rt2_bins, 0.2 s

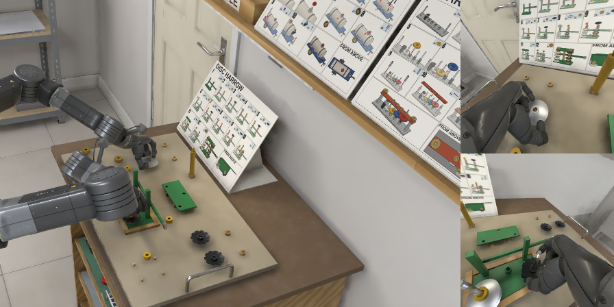R 485 -58 88, 30 29 -91, 71 -71 1, 34, tips 15 13 124, 15 80 125, 6 44 74, -10 40 66, -21 39 60. L 641 195 27, 30 -30 -91, -70 -71 0, 30, tips 16 -17 107, 16 -78 108, 6 -45 63, -10 -43 56, -22 -42 51. Base. Camera 64 -1255 1157, 43 70 -56, 88 -46 9

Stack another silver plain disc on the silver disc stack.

0 128 127 134 128 128 128 165 128 128 128 128 128 128 128 128 128 128 128 128 128 128 128 128 128 134 128 128 128 217 128 128 128 128 128 128 128 128 128 128 128 128 128 128 128 128 128 128
